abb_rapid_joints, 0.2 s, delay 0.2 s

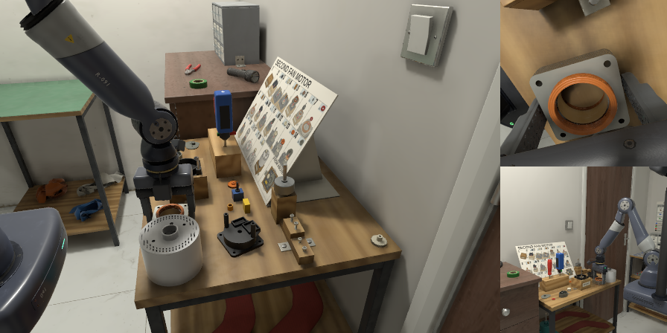R joints -19 36 111 0 33 -63, 390 115 24, 1 0 -100, 99 -14 0, 79. Torso joints 476. Base. Camera 435 -463 468, 20 85 -50, 97 -23 -1
MoveAbsJ [-19.1,35.6,111.0,0.2,33.0,-63.3], vmax, fine, tool0;
g_MoveTo 79.5;
Set_torso [476.2];
Set_base [0.0,0.0,0.0];

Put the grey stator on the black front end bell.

MoveAbsJ [-19.1,34.5,111.1,0.2,34.0,-63.3], vmax, fine, tool0;
g_MoveTo 64.3;
Set_base [0.0,0.2,0.0];
